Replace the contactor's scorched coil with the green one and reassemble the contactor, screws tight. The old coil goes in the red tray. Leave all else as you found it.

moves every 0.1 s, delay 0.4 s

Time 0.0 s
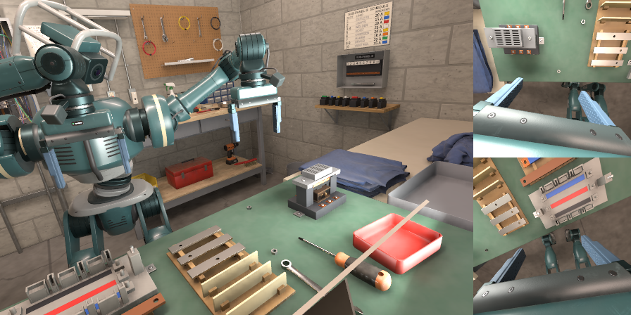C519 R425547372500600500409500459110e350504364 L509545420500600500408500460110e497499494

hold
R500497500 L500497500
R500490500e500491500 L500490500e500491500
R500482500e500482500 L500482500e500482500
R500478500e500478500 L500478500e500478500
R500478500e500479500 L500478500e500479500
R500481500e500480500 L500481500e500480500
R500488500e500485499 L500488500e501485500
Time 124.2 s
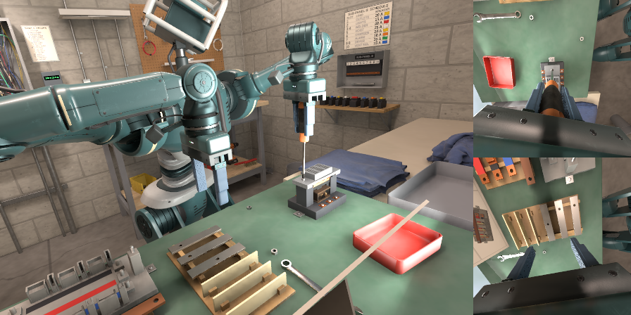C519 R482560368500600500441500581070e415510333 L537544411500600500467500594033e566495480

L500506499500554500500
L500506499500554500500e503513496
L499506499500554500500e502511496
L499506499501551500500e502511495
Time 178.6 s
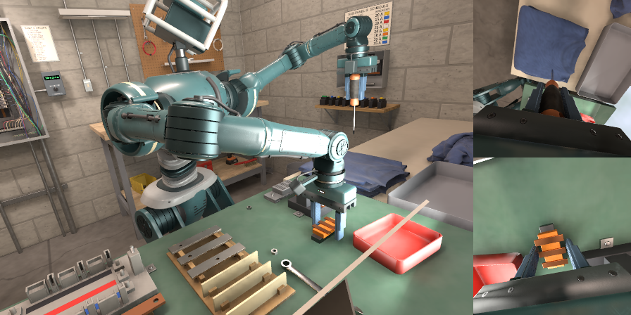C519 R545599385500600500440500580056e481521349 L595535474500600500564500423033e560496538

R499483500
R500471500
R500463500
R500460506500500500503
R501462514
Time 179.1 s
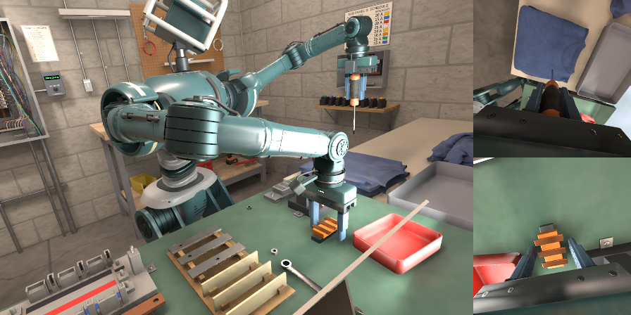C519 R545597385500600501440500580063e481520349 L595535474500600500564500423033e560496538

R504470527
R507484544
R508495553
R507499554
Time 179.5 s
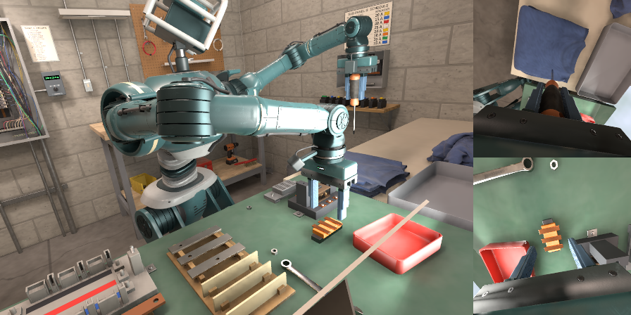C519 R545583385500600501440500580066e480513349 L595535474500600500564500423033e560496538

R506500546
R505501534500501500500
R503501521
R501501509
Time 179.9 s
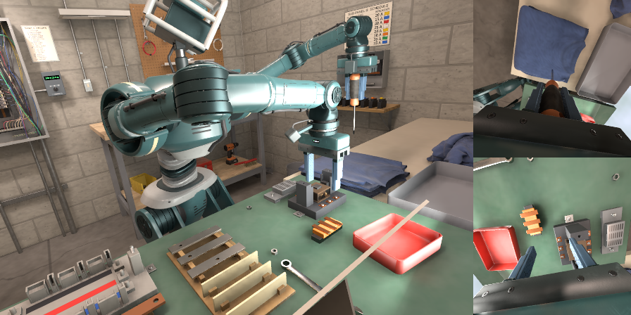C519 R547575406500600500440500580066e490509360 L595535474500600500564500423033e560496538

hold
hold
hold
hold
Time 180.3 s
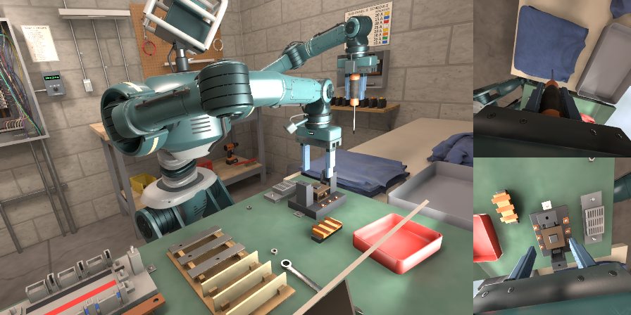C519 R548575419500600500441500580066e495509367 L595535474500600500564500423033e560496538

R500509499e501501501
R500520499500499500500
R500526500
R500527500
R500525499499500500500
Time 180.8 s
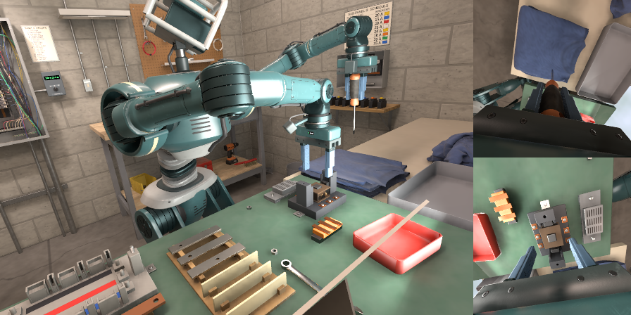C519 R548575419500600500441500580066e495509367 L595535474500600500564500423033e560496538

R500521500
R500513500
hold
hold
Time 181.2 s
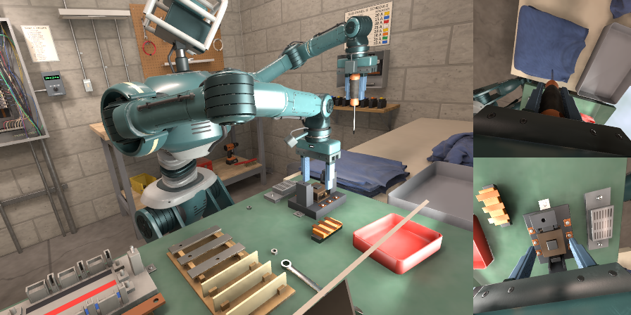C519 R548587419500600500440500580066e496515367 L595535474500600500564500423033e560496538

R500499500500500500460
R500500500500500500460
R500500500500500500460
R500500500500500500460
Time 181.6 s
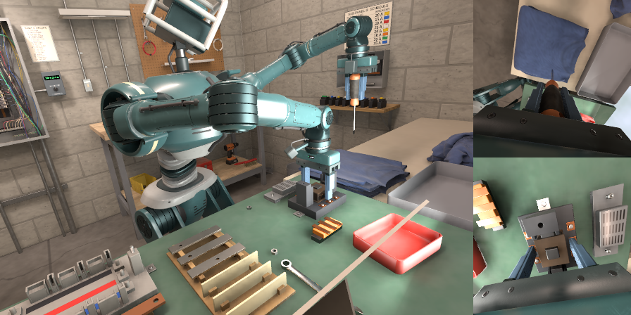C519 R548591419500600500440500580066e497516368 L595535474500600500564500423033e560496538

R500500500500500500490
R500500500500500500490
R500500500500500500490
hold
